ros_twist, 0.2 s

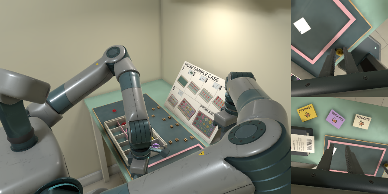R 627 -257 172, 0 0 -100, -99 13 0, 34. L 362 -104 30, 0 0 -100, -72 -70 0, 23. Base. Camera 76 -581 727, 48 73 -49, 82 -57 -5

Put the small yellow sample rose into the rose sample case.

right_twist: {linear: {x: 0.000, y: 0.000, z: 0.000}, angular: {x: 0.00, y: 0.00, z: 0.00}}
right_gripper: {position: 0.034}
left_twist: {linear: {x: 0.010, y: 0.030, z: 0.136}, angular: {x: 0.00, y: 0.01, z: -0.05}}
left_gripper: {position: 0.015}
cmd_vel: {linear: {x: 0.000, y: 0.000}, angular: {z: 0.00}}
